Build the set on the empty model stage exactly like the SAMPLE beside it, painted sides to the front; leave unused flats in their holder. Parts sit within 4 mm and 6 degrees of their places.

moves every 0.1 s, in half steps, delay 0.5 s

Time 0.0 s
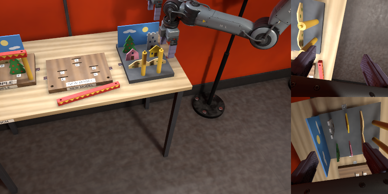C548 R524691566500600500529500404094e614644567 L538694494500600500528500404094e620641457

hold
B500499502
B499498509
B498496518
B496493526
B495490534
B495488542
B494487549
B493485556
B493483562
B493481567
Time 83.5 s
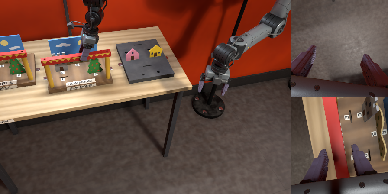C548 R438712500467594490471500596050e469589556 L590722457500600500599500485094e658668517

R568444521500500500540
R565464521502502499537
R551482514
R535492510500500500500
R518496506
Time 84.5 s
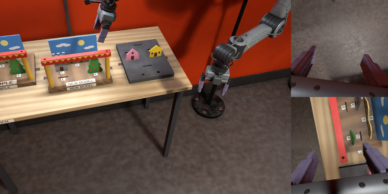C548 R460686506467594490472500596094e475555551 L590722457500600500599500485094e658668517

hold
hold
hold
hold
hold
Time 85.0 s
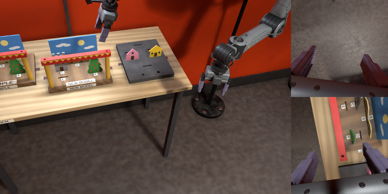C548 R460686506467594490472500596094e475555551 L590722457500600500599500485094e658668517

hold
hold
hold
hold
hold
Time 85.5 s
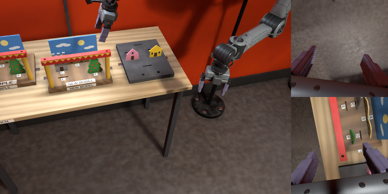C548 R460686506467594490472500596094e475555551 L590722457500600500599500485094e658668517

done
